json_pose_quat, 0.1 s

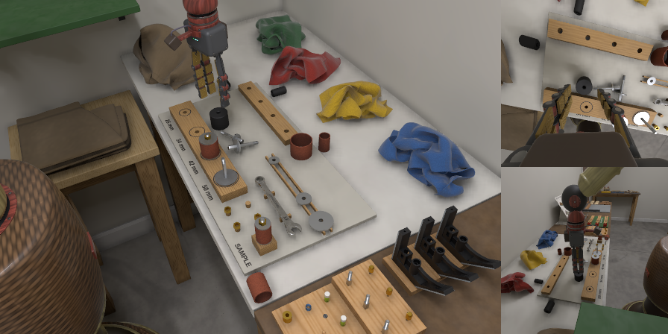R 577 168 109, 1 0 -100, 25 -97 0, 57. Base. Camera 310 -681 705, 27 67 -69, 90 -43 -7
{"arm": {"position": [0.577, 0.168, 0.109], "rotation": [0.000, -0.992, -0.127, -0.003], "gripper": 0.057}, "base": [0.000, 0.000, 0.000]}

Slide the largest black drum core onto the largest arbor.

{"arm": {"position": [0.576, 0.167, 0.094], "rotation": [0.000, -0.992, -0.129, -0.004]}}
